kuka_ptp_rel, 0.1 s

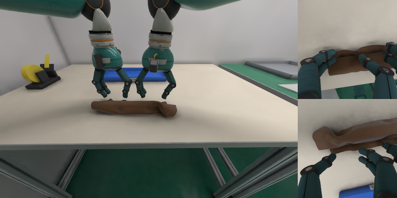R joints 94 35 -83 86 87 -74 -10, 494 -17 44, 2 7 -100, 16 99 7, 56, tips 0 -37 145, 12 36 147, -12 36 147. L joints 83 46 -70 92 -99 84 -41, 498 120 44, 0 -2 -100, -23 -97 2, 56, tips 0 37 145, 12 -37 147, -12 -36 147. Torso joints 460. Base. Head 0 34. Camera 195 0 224, 83 0 -56, 0 -100 0

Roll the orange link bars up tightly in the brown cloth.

R: PTP_REL {A1 -0.69, A2 -0.13, A3 0.11, A4 -0.62, A5 0.16, A6 0.48, A7 -0.72}
R: GRIP(55.8)
L: PTP_REL {A1 -0.34, A2 -0.42, A3 -0.25, A4 -0.39, A5 -0.43, A6 -0.40, A7 -0.03}
L: GRIP(56.2)
